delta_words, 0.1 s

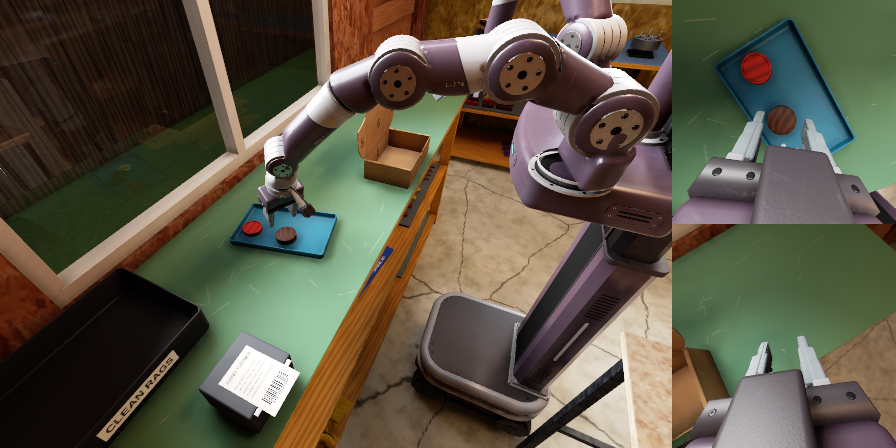R 370 505 1225, -41 77 49, 76 0 65, 39. L -162 561 639, -18 94 28, 82 -1 57, 54. Base. Camera 648, -3 68 73, 100 4 0

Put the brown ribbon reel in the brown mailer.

R right 0 L down 6 open 17 B500500500
